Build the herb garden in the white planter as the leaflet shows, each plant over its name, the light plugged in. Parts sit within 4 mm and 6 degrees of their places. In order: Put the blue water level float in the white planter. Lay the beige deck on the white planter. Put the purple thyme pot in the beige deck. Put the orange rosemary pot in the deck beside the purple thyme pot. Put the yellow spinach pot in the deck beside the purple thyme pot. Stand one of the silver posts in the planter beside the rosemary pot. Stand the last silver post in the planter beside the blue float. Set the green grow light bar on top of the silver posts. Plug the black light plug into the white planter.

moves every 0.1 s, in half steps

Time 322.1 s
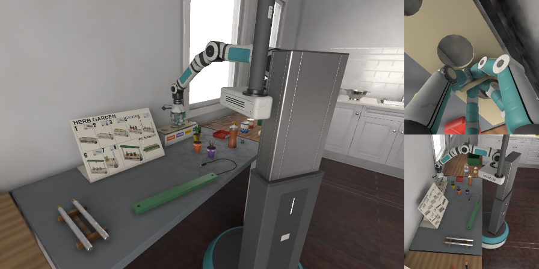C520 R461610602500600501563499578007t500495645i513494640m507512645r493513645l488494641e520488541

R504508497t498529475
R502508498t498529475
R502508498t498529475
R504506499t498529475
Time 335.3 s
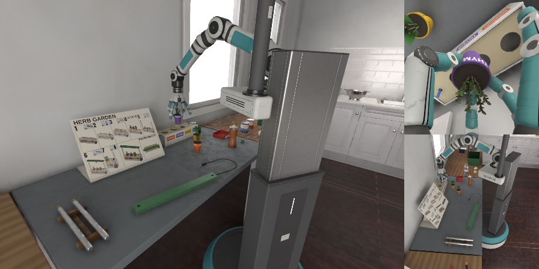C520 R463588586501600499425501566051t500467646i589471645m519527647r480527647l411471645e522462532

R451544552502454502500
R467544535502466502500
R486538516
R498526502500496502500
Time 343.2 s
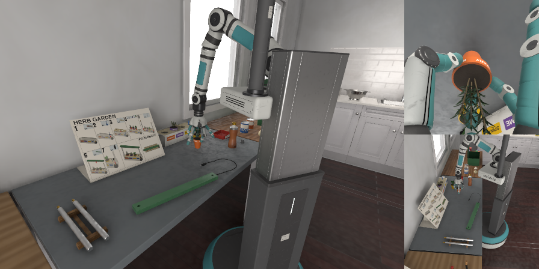C520 R498613546500600501435499576051t500467646i601467639m520528646r480527647l401468641e522455526

R519420519498502500500l505502503
R521412535
R506416552
R483428563500502500500l503501501
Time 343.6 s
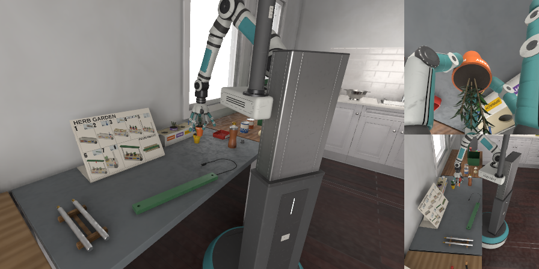C520 R500595555499600500436500577051t500467646i600467640m520528646r480527647l406470643e533442524

R457442567
R437456564500502500500m496493497l503501501
R421468556l503501502
R414476549502502500500
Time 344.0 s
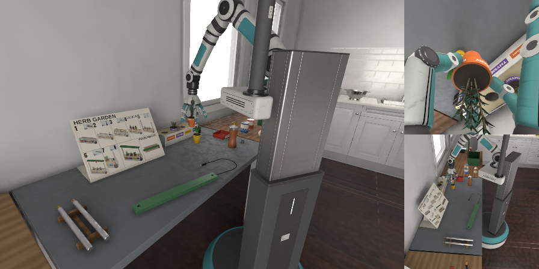C520 R485586569500600499437500578051t500467646i600467640m520527646r480527647l409471645e533443525

R411484541502504500500
R408490534
R403498526
R402504522500502502500
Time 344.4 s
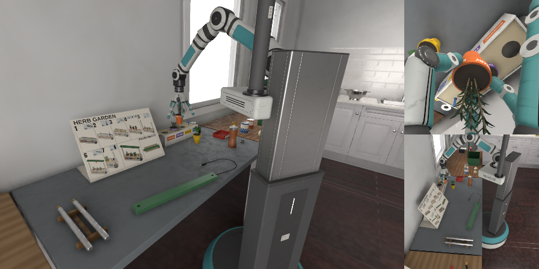C520 R464585577500600500438500579051t500467646i600467640m520527646r480527647l410471645e524453527

R403516514
R406524508500502502500
R423538497
R443546494
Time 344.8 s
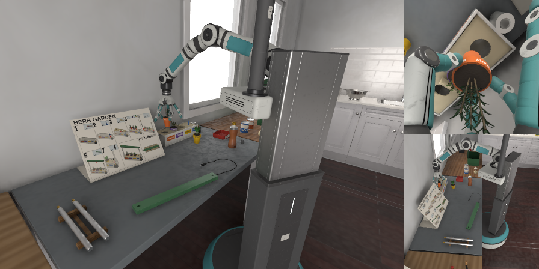C520 R444593578500600499439501580051t500467646i600467640m520527646r480527647l410471646e514471528

R469544494
R490534497
R500518498
Rm495494497r504492496l499500499
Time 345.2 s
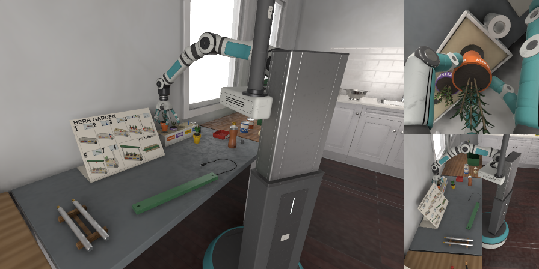C520 R441599578500600500439500580051t500467646i600467640m520527646r480527647l411471646e511480528

hold
hold
R502508498502500500500r505492497l501500500
R502518498
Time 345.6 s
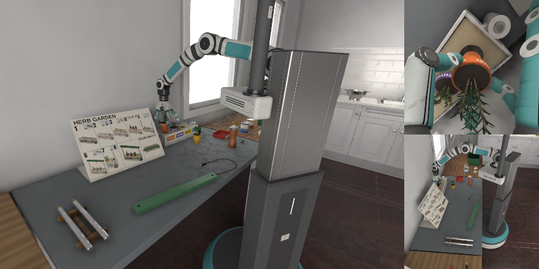C520 R441601578500600500439500579051t500467646i600467640m520527646r480527646l411471645e511480528

R504526497502500500500
R504528497
R504528497
R502528500
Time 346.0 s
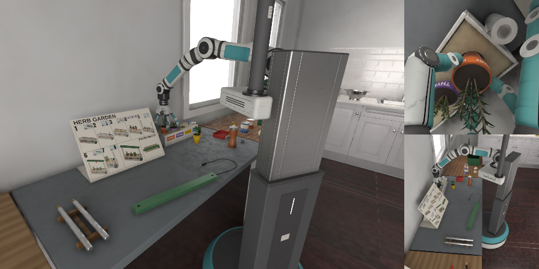C520 R441607577500600501439499579051t500467646i600467640m520527646r480527646l411471645e510485529

R502526500
R504524499
R502516500
R504512497
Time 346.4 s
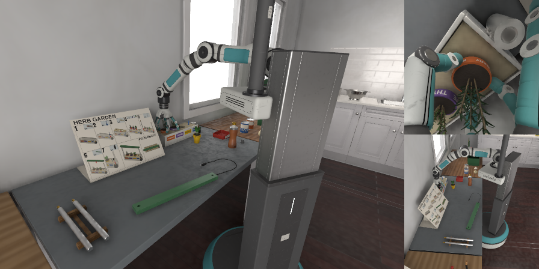C520 R441613578500600501439499579051t500467646i600467640m520527646r480527646l411471645e509490529

hold
hold
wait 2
Rt500505498m498497499r503496499
Rt500499500m500499500r500499500
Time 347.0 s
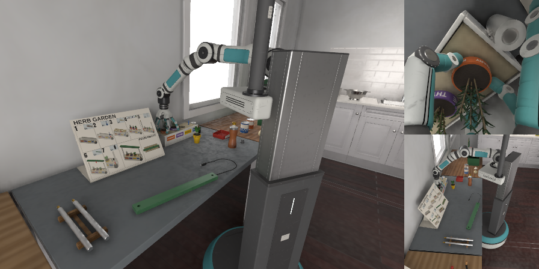C520 R441613577500600501439499579051t500467646i600467640m520527646r480527646l411471645e509491529

R502494500m500501500r500501500
R502490500m500501500r500501500
R504478499t500500499m501501500r499501500
R504464497t500499500m501501500
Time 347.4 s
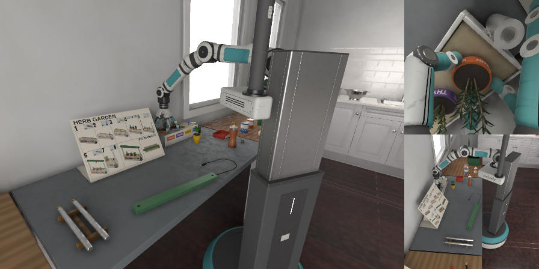C520 R441611578500600501439499579055t500465647i600467640m520529646r479529647l411471645e510489529

R504454497t500495500i501500499m503504500r497504500l498499499
R504446499t500491500i506498495m505507500r495507500l488496494
R514432502t500489500i508498494m507509500r494509500l484495491
R531418504500498500500t500489500i509497492m507509500r494510500l485495490
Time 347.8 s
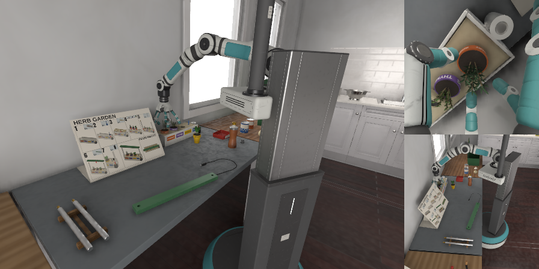C520 R442600578500600501439499579071t500457646i605466636m525535647r474535647l401468640e511479528

R557422504500496500500t500490500i507498494m507509500r494509500l489496492
R579436504500496498500m504505500l491497493
R598458506498496498500m502503500r498503500l494498495
R606478507498496500500i504499496l497499497
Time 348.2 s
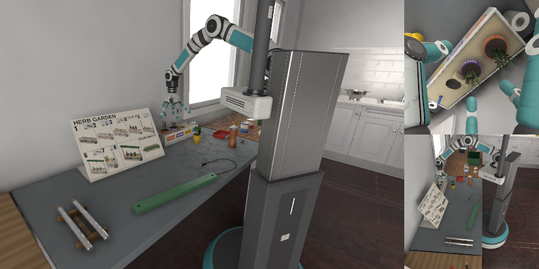C520 R455587579500600501437499578089t500447646i609465632m531543647r469543647l389464631e520459528

R610494506i504499496
R608506504
R604522505500498498500i502499497l497499497
R600534508l497499497
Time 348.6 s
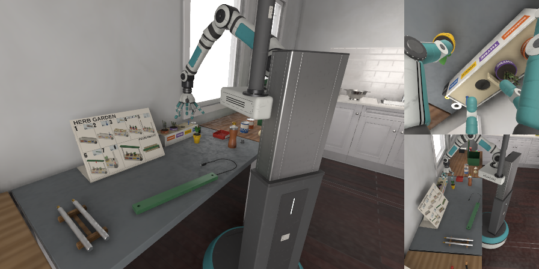C520 R481588580500600501436499576090t500447646i610465632m531543647r469543647l389464631e530450531

R584548506
R563556503500500500500i502499498
R538552500i502499498
R520538501i505498496
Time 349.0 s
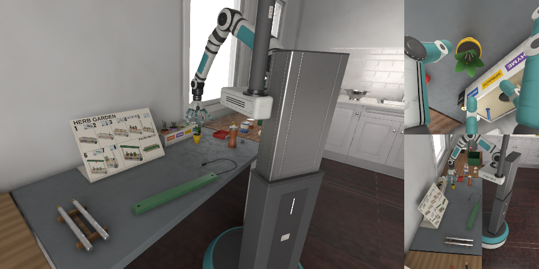C520 R495599581500600500435500576090t500447646i608465634m531543647r469543647l389464631e533453536

R508518499i503499498
R504504499i504499496
hold
hold
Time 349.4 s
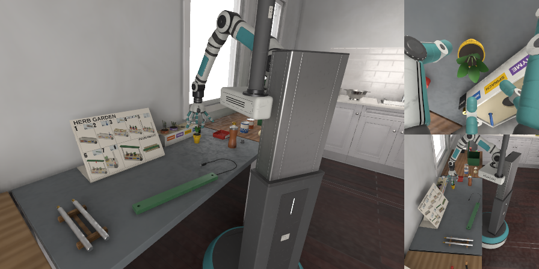C520 R496602581500600500435500576090t500447646i610464632m531543647r469543647l389464631e533455537

R502510500t500502500m499499500r501498500l499500498
R504524499t500505500m497496500r503496500
R504538497r503496500
R502544500t500505500m497496500r503496500
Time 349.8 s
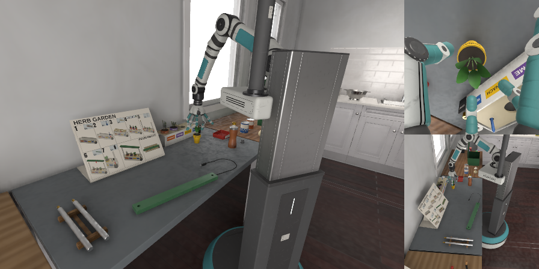C520 R496606581500600500435500576085t500450647i610465632m530541647r471541647l391465632e532459539

R504540497t500505500m497496500r503495500
R504532499t500505500m497496500r503495500
R502530500t500505500m497496500r503495500
R502528498t500505500m497496500r503495500
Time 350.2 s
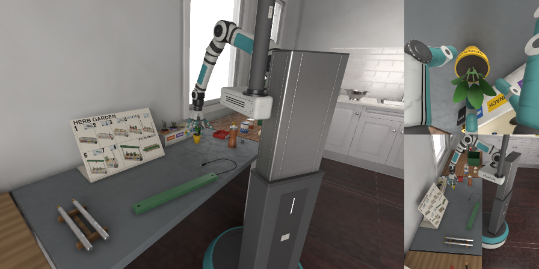C520 R496615581500600500435500576073t500456647i610465632m526537647r474536647l391465633e530465541

R502526498t500505500m497496500r503496500
R502522498t500505500m497496500r504496500
R504512499t500505500m497496500r504496500
Rt500505500m497496500r503495500
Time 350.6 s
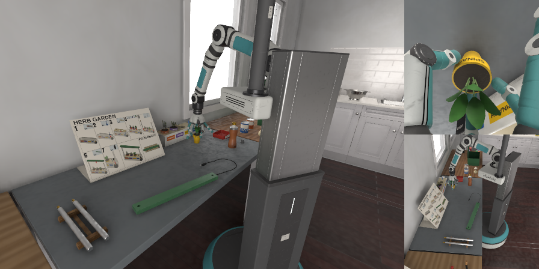C520 R496621581500600500435500576059t500463647i610465632m523531647r479530647l391465633e529469542

Rt500505500m497496500r503495500
Rt500505500m497496500r503495500
R502498498t500499500m499498500r501499500
Rt500504498i503499497m498497499r503496498l496499497
Rt500508497i500499500m496495498r505494497l499500499
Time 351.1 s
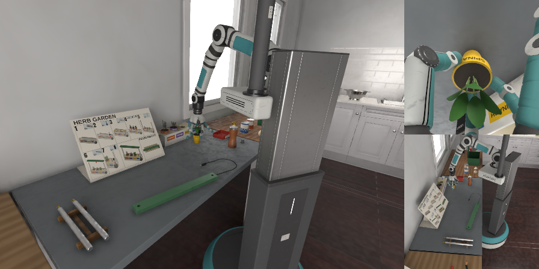C520 R496621581500600500435500576053t500465647i610465632m521528647r480527647l391465633e529469542

Rt500512496i496501503m495493497r506492496l503501502
Rt500511496i494502505l506502505
Ri494502505m495493497l506502505
R502496500i494502505l506502505
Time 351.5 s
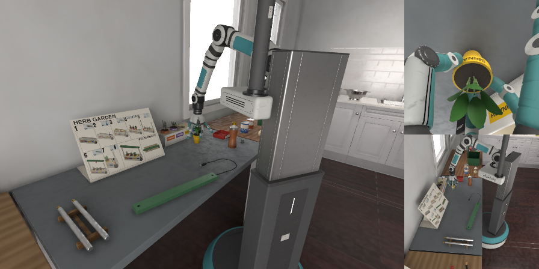C520 R496621581500600500435500576051t500467646i605466636m520528647r481527647l395466636e529469542

R502484500l506502504
R502468500l506502504
R499450504498498500500
R491436509498496500500l505501503
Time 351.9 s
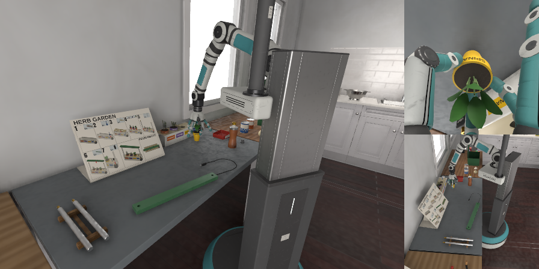C520 R496616581500600500435500576051t500467646i600467640m520528647r481527647l401468640e530465541

R474428526500492500500
R458428543500488500500
R447432554500484500500
R444436559500484500500r505492497l502501501
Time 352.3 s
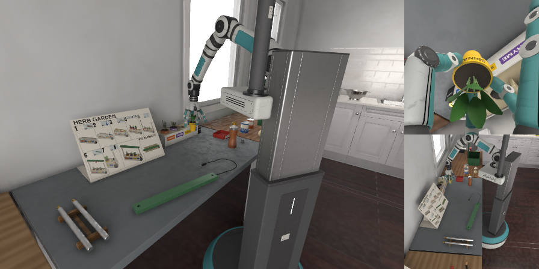C520 R487600590500600500429500570051t500467646i600467640m520528647r481527647l405469643e531460539

R442442561500482500500
R441450563500482500500
R440466561500482502500l502501501
R446484557500482502500
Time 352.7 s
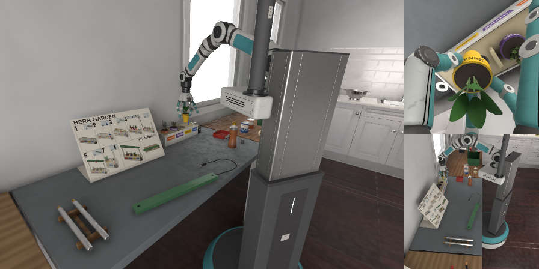C520 R475590603500600499421501561051t500467646i600467640m520528647r481527647l407470644e528468541

R463516540502488500500
R481544521502492500500
R493548507
R500536502
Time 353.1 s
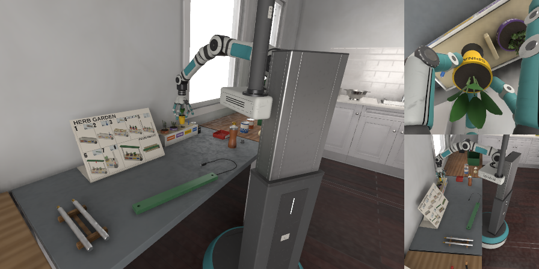C520 R468595611501600499416501554051t500467646i600467640m520528647r481527647l408470644e525481544

R502518500
R504504497
R504498497500500502500
hold
